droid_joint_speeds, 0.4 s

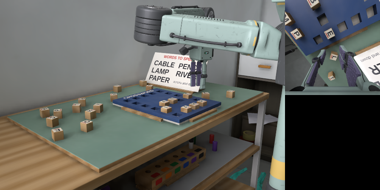R joints -63 97 84 122 -99 -92 34, 632 13 83, 0 0 -100, 100 -5 0, 40. Torso joints 608. Base. Camera -298 618 335, 90 -36 -27, -37 -93 -1

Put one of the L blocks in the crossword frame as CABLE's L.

[0.20, -0.07, 0.03, -0.03, 0.07, -0.01, 0.44, 0.67, 0.001, 0.000, 0.000, 0.000]
